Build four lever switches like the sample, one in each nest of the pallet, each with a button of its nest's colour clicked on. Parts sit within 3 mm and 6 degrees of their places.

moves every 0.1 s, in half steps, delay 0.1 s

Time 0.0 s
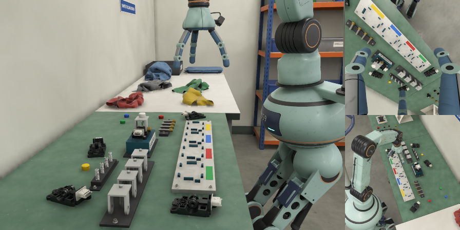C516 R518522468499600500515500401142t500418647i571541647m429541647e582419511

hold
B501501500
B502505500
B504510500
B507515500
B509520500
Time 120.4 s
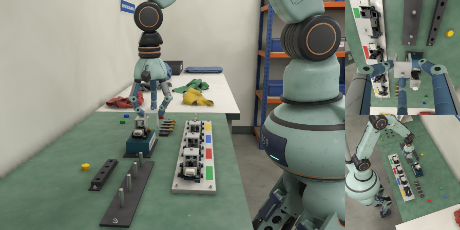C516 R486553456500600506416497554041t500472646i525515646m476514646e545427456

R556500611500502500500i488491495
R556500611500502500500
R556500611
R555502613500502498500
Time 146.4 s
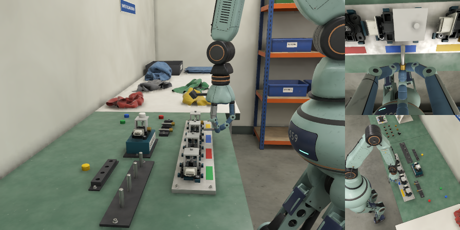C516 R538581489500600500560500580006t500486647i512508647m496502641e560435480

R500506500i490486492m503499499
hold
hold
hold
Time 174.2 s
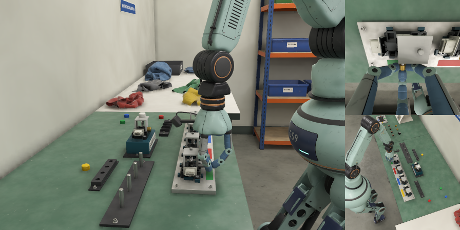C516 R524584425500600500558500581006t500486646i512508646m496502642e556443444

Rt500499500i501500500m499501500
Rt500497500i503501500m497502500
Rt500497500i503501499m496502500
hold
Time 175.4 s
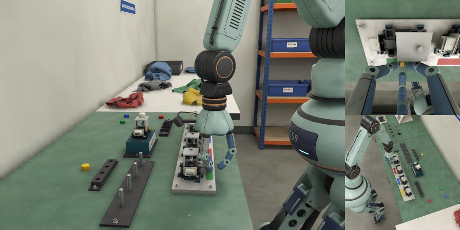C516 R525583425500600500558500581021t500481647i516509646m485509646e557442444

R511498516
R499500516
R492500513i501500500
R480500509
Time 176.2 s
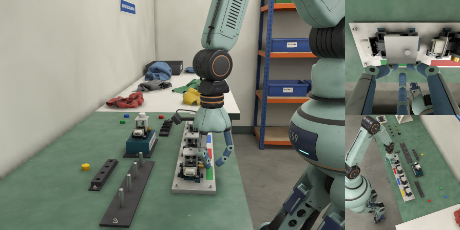C516 R523583430500600500558500581022t500481647i517510646m484510646e556442446

hold
hold
R502500500
R504498499
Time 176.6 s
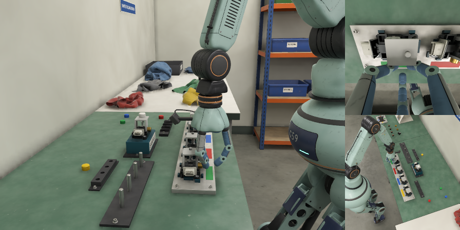C516 R523583430500600500558500581022t500481647i517510646m484510646e556442446

R502492498
R500484500t500496500i503502500m496502500
R499460506500498498500
R497436518500494498500
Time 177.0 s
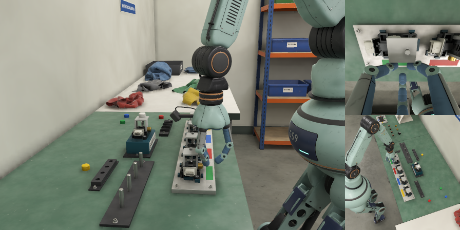C516 R523580430500600500558500581025t500479647i518510646m483510646e557440447

R489426543500490500500
R480426570500486500500
R474442593500482500500
R470466604500480500500
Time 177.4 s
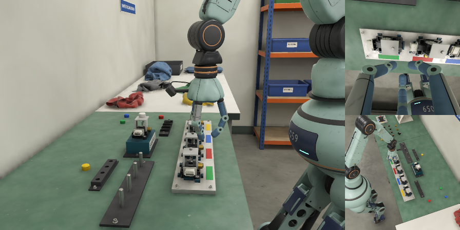C516 R520565441500600499551501586030t500477647i519511646m480512646e566431455

R466482612500476498500
R466490616502474500500
R466496616502474500500
R466500616502472500500
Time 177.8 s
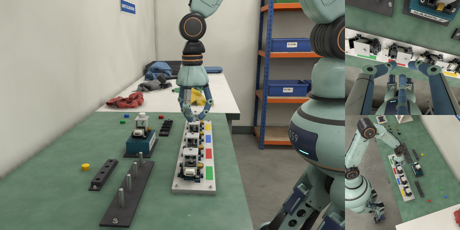C516 R513561465500600499535501594030t500477647i520511646m480512646e567430465

R466502616502472500500
R466502612502472500500
R466502616500470500500
R466504614500470502500
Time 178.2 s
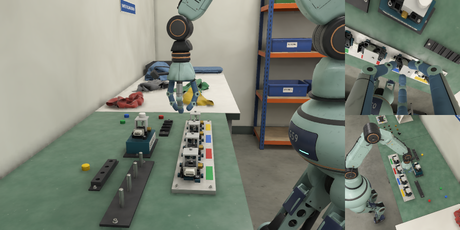C516 R505561490501600500515500599030t500477647i520511646m480512646e562433476

R466506614502470502500
R466506612502472500500
R466510612502472500500
R466512614502472502500
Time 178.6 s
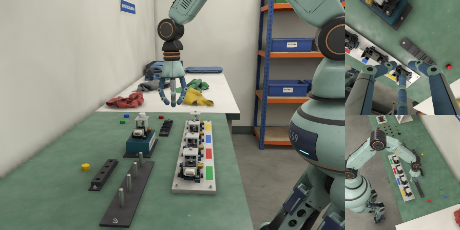C516 R498562515501600499493501600030t500477647i520511646m480512646e556440488

R466516616502474502500
R468520614502476500500
R469528610500476500500
R467536606500478502500
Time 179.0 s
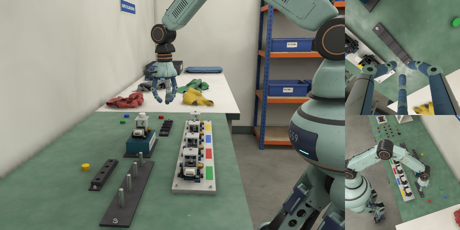C516 R491566540501600500474500597030t500477647i520511646m480512646e551451501

R470550600502480502500
R475558583502484500500
R482558558502488500500
R491550531502492502500
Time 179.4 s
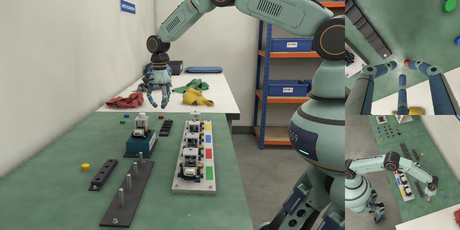C516 R485577560501600499461501592030t500477647i520511646m480512646e546469514

R496534513
R497516504
R498506500
hold
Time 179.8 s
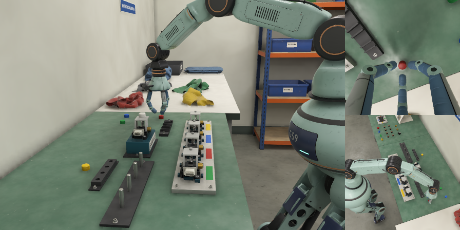C516 R484583563500600500459500591030t500477647i520511646m480512646e544477517

hold
hold
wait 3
R504500503
R505500505
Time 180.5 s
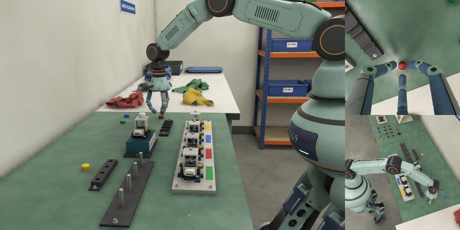C516 R484583563500600500459500591030t500477647i520511646m480512646e544477517

R505508505
R503516505
R502522502
R500522500
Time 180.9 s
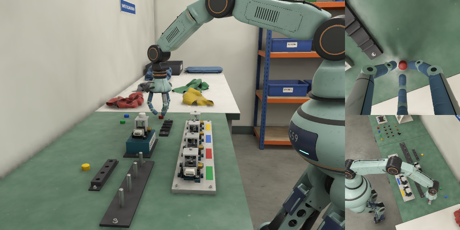C516 R485585564500600500459500591030t500477647i520511646m480512646e544478518

R500518500
R500510500
R500506500
R500502500
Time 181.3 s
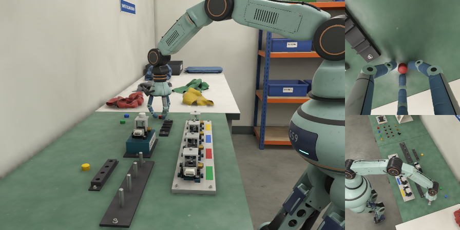C516 R485588564500600500459500591030t500477647i520511646m480512646e544480519

hold
Rt500505500i496498500m504498500
hold
Rt500505500m504498500
Rt500505500i496498500m504497500
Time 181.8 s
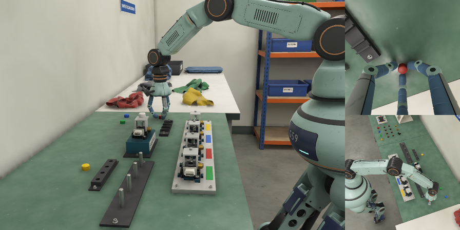C516 R485589564500600500459500591024t500481647i517510646m482510647e544480519

Rt500504500i496498500m504497500
Rt500501500i498499500m502499500
Rt500505497i494496496m506496496
Rt500510495i488493493m512493493
Rt500513493i484491490m516491490
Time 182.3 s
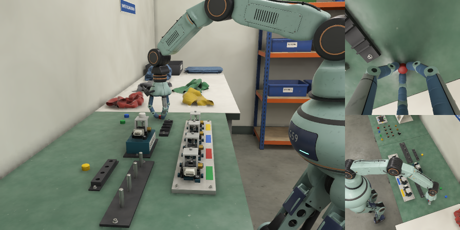C516 R485588564500600500459500591019t500483647i515509647m485509647e544480519

hold
Ri485491492
hold
hold
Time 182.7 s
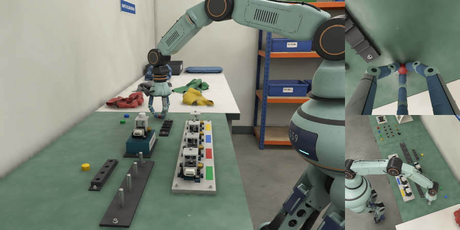C516 R485589564500600500459500591016t500485646i514508646m486508646e544480519

R500494500
R500486498
R502464490
R506442479
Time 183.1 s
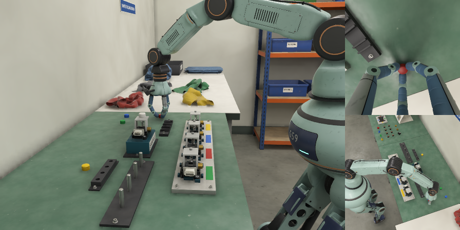C516 R485587564500600500459500591016t500485646i514508646m486509646e544479518

R514430456
R520432430
R526444409
R530460398
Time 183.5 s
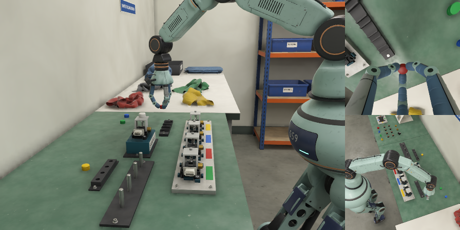C516 R488574554500600500459499591016t500485646i514508646m486509646e547464511

R531472392
R531480390
R532488388
R532494388
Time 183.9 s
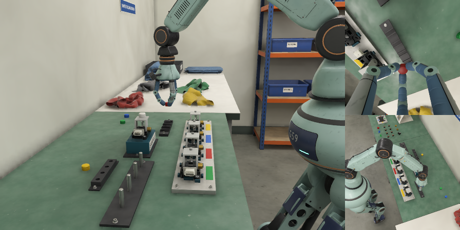C516 R494567531499600501459499591016t500485646i514508646m486509646e552448498

R531498390
R532498388
R534500388i484492492
R534502388
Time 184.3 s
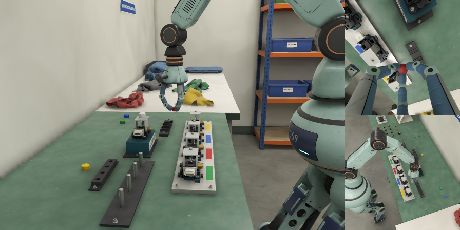C516 R501566507499600501459499591016t500485646i514508646m486509646e556439485

R531504390
R532504388
R530506396500500498500
R526508407
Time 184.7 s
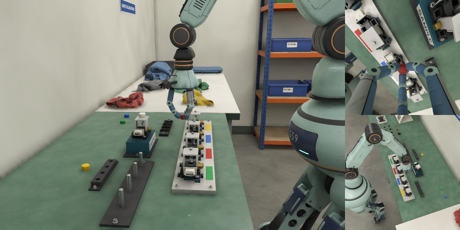C516 R509567482499600500459499591016t500485646i514508646m486509646e560434474

R519510428
R515512448
R509512471
R504508487
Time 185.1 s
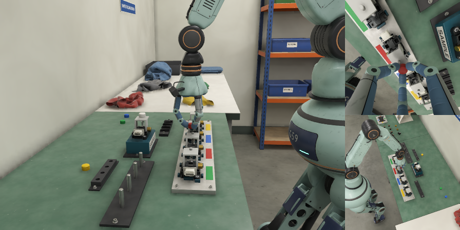C516 R513569466500600501459499591016t500485646i514508646m486509646e561434466

R501504496498500500500
hold
hold
hold
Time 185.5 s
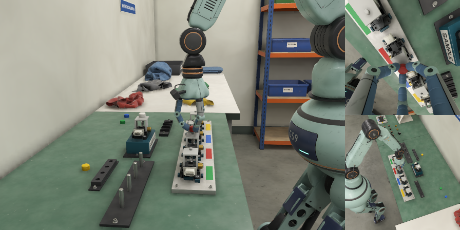C516 R514570464500600500459500591016t500485646i514508646m486509646e560434466

hold
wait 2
R500502500500500502500
R502506500t500511495i484492491m514491492
R502506500500500502500
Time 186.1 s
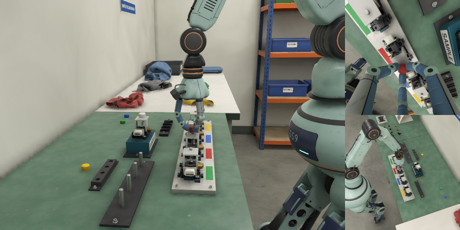C516 R514570464500600500459500591016t500485646i514508646m486509646e560434466

R500506500
R500506500
R500506500
R500506500
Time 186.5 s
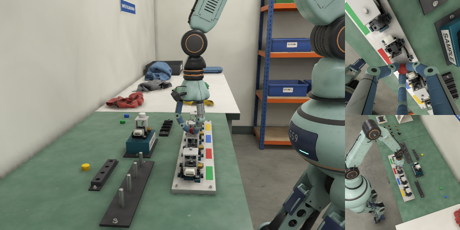C516 R514572464499600500459500591016t500485646i514508646m485508646e560435466

hold
hold
hold
Rt500506497i492496496m508496496
Rt500501500i499500500m501500500
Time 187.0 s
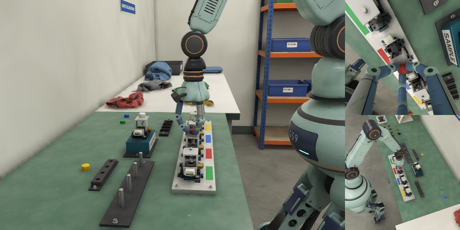C516 R514572464499600500459500591016t500485646i514508646m485508646e559435466

Rt500498500i502501500m498501500
Rt500496500i504502500m497502500
Rt500493500i505502500m495502500
Ri505502500m495503500
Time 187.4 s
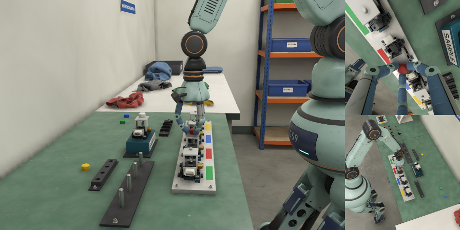C516 R514572464499600500459500591022t500482646i517510646m483510646e559435466

Ri503501500m497502500
Rm499501500
R500496500
R500488502
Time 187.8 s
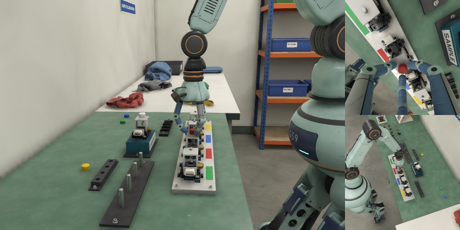C516 R514572464499600500459500591031t500477647i520511646m479512646e559435466

R500484502t500505500i497498500m504498500
R500484500
R498488500t500505500i497498500
R498494500t500505500i496498500m504498500
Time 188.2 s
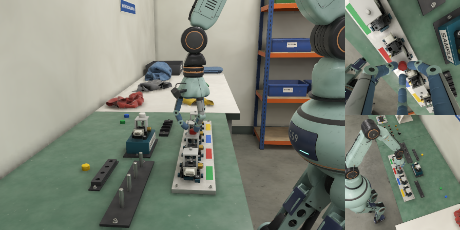C516 R514569465499600500459500591024t500481647i518510646m482510646e561433466

Rt500505500
Rt500505500i496498500m504498500
Rt500505500i496498500m504498500
R500504500t500505500m504498500
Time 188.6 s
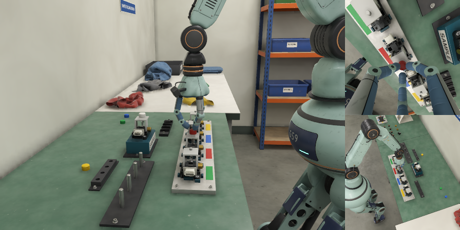C516 R514569465499600500459500591015t500486647i514508646m486508646e562433466

R500508500t500505500i496498500m504498500
R500512500t500505500i496498500m504498500
R500514500t500505500i496498500m504497500
R500516500t500501500i500499500m500499500
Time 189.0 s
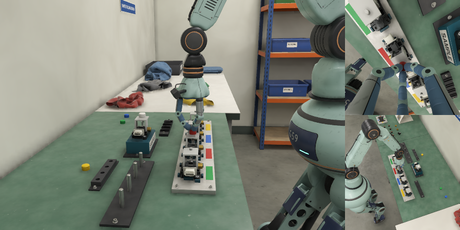C516 R514570465499600500459500591007t500492647i511507647m489508647e561434466

R500520500t500504497i494496496m506495496
Rt500509494i488492492m512491492
Rt500512493i484490489m517489489
hold
R500516500
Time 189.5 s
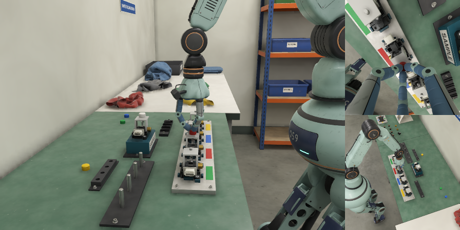C516 R514570465499600500459500591007t500492646i511507646m489508646e560434466

R500514500t500511494i485491491m515490491
R500508500t500503497i492495495m508494495
R500504500t500494500i501500499m500499499
R500498500t500491501i504502500m497501500
R500492500t500491502i504503501m496502501
R500488500t500493501
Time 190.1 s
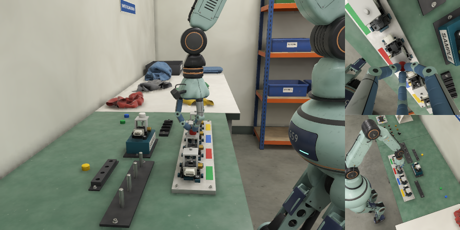C516 R514570465499600500459500591013t500486646i513507646m488507646e561434466

R492484509500498500500t500492500i507504500m493504500
R481480525500496500500t500495500i506503500
R465480547500492500500
R448486566500488500500t500499500
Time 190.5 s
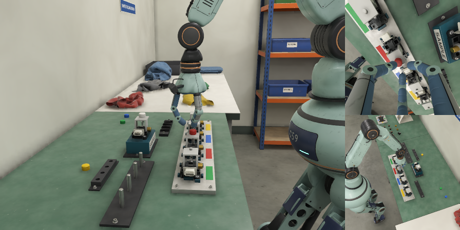C516 R511566468499600500457500590028t500478647i519511646m481511646e562433467

R437492580500484500500
R429494591500480500500
R429498591500478500500
R429500593500476500500
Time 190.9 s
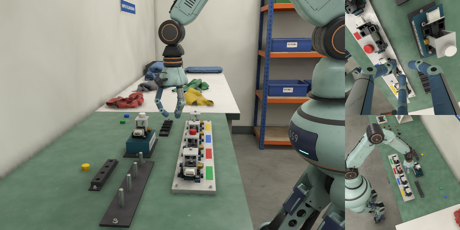C516 R497564486499600499445500584030t500477647i520511646m480512646e557437475

R429504591502474500500
R430506589502474500500
R432514590502476500500
R434524588502478502500
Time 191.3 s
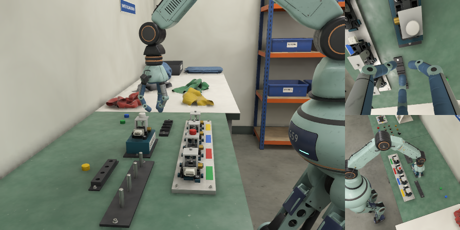C516 R482565506500600499430501572030t500477647i520511646m480512646e548447484

R437536580502480502500
R445550572500482500500
R458556554500486500500
R476554530502490502500
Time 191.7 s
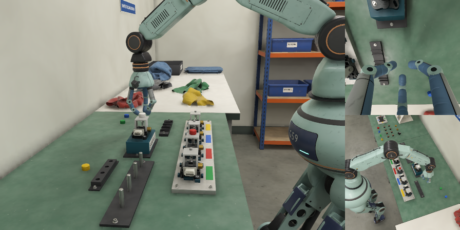C516 R469573522501600499421501561030t500477647i520511646m480512646e539464494

R488542512
R495524503502498502500
R500510500
R500502500
